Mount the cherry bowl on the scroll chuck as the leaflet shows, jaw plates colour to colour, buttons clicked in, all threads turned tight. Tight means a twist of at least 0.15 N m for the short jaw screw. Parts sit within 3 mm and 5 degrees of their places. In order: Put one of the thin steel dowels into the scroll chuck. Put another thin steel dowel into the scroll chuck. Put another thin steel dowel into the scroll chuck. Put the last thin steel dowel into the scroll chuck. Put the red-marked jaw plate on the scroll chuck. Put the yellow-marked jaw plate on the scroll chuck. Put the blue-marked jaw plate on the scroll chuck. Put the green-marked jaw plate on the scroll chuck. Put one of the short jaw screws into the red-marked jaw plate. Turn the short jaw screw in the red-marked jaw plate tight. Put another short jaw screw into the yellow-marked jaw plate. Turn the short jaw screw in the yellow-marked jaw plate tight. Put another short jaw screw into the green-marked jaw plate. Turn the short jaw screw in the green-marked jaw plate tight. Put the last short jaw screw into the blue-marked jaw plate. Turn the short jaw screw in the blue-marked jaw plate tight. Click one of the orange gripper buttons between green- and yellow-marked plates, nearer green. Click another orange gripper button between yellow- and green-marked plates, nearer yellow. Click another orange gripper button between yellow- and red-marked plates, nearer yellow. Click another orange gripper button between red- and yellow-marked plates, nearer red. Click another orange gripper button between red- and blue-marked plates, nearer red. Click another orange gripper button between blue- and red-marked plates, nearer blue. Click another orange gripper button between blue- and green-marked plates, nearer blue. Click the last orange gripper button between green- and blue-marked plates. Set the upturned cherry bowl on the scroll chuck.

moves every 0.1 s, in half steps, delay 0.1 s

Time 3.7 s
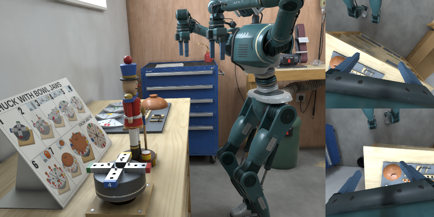C515 R529533650499600500517500402110e544491723 L560531567499600500518500402110e619476520

hold
B500501499
B499503497
B499506493
B498510489
B498513486
B497516483
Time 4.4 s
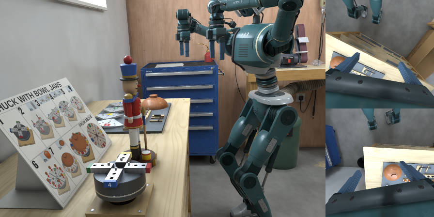C515 R530533650499600500515500401110e548491722 L559531566499600500516500401110e617476517

B496519480
B496522476
B496525473
B496527470
B495530468
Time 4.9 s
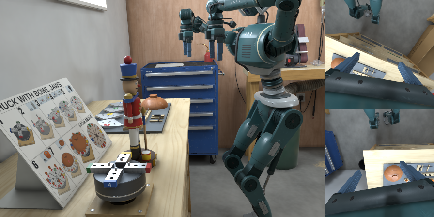C515 R535533648499600500507500400110e559491718 L557531562499600500507500400110e610476508

B494532466
B494534464
B494536461
B494537459
B494539458
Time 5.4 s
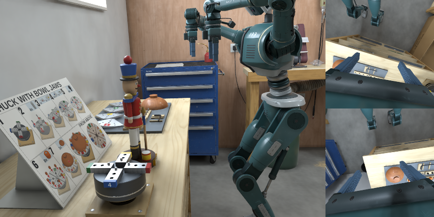C515 R542533644499600500494500400110e576491710 L552531556499600500494500400110e598476495

B494540457
B494541456
B493541456
B493541455
B493541455
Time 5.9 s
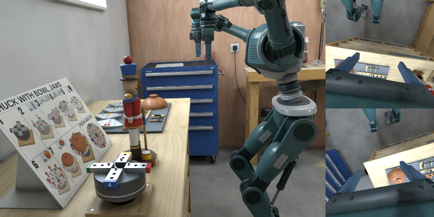C515 R550533638499600500478500402110e593491697 L546531549499600500479500402110e581476482

B494541456
B494541456
B494540457
B493539458
B493538459
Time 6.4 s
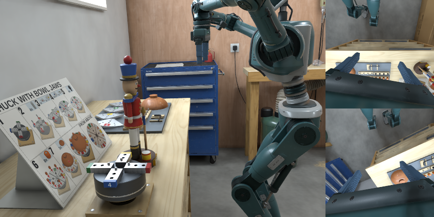C515 R556533631500600501463500407110e609491682 L539531544499600500463500407110e563476472

B494536461
B495535463
B495533465
B495531467
B495528469
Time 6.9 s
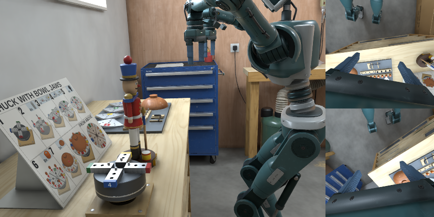C515 R561533623500600501451500413110e620491668 L532531540499600501451500413110e546476465

B495525472
B496522476
B497520479
B497517482
B497514485
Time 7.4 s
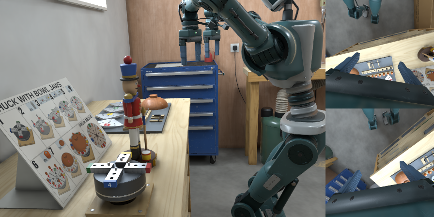C515 R564533618500600501443500418110e626491658 L527531538499600501443500418110e535476463

B498511488
B499508491
hold
hold
hold
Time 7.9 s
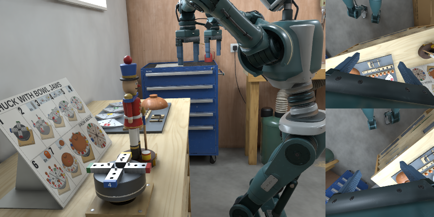C515 R565533617500600501440500420110e628491655 L525531537499600501441500419110e532476462

hold
hold
hold
L498500499
L497498495500498500500
L493496489502494501500
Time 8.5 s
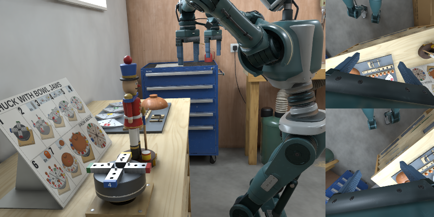C515 R565533617500600501440500420110e628491655 L525531537499600501441500419110e532476462

L490494484502492501500e510502482
L486492479502490501500e513502477
L483490473503488503500e516508471
L483492468504486501500e515514466
L481492464504484501500e518516463
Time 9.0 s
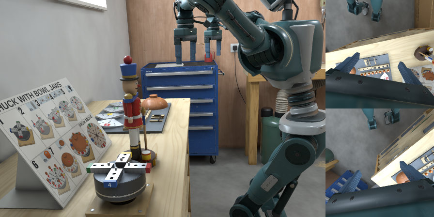C515 R565533617500600501440500420110e628491655 L522529531498600503449502414110e535478455

L479492459506482499500e519520458
L481492456506482499500e520526457
L483494455507480498500e520530454
L484498456510480498500e518538456
L487502456509482495500e517542457
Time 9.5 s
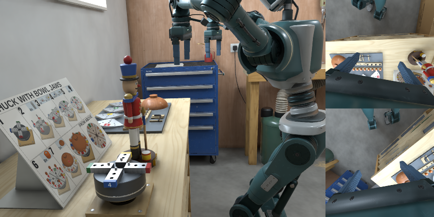C515 R565533617500600501440500420110e628491655 L517528520498599510465509407110e540485444

L490508458511484493500e514550460
L492510465511484493500e511554465
L496514471512486492500e506558471
L498518477510490490500e499564476
L500520487512494489500e493566484
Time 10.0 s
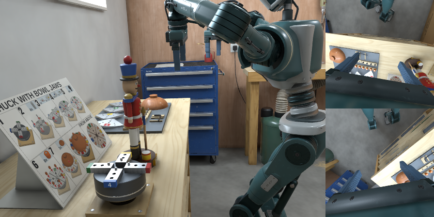C515 R565533617500600501440500420110e628491655 L515531511503598521478521405110e542501435

L504522495510498488500
L506520505509500489500e482562500
L507520514508504491500e474560510
L509518520506508492500e470556517
L511516527506510492500e465552523
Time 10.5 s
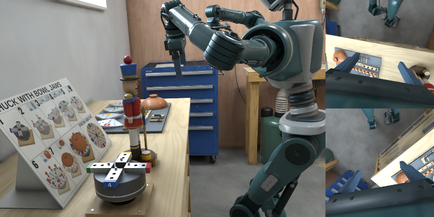C515 R565533617500600501440500420110e628491655 L517536513514595529478531408110e537517436

Re501496498 L512512533502512494500e462544534
L512508539501516496500e456532541
L514504543498520499500e452524549
L515500545496520502500e454514550
L514498540493518505500e458502551
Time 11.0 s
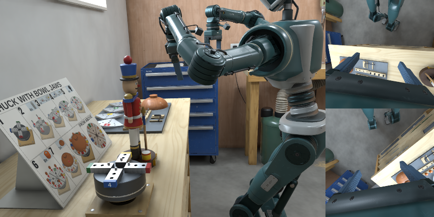C515 R565533617500600501440500420110e628491655 L520538523520595526467531411110e526525446

L514494537492516506500e461498551
L513492534491516508500e465490549
L513490531491516511500e469482547
L512488530490516512500e470474546
L511488524490514512500e477474543
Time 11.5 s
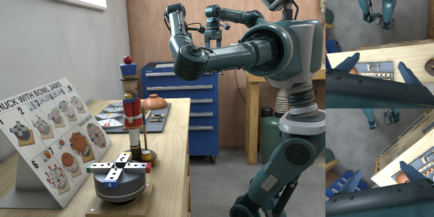C515 R565533617500600501440500420110e628491655 L523535532514598514450519415110e517521459

Re499502502 L508488522490512512500e480472540
L508490519490510512500e485472534
L506490515490508512500e488472534
L505488512491506511500e491472526
L504490508492506509500e494476523
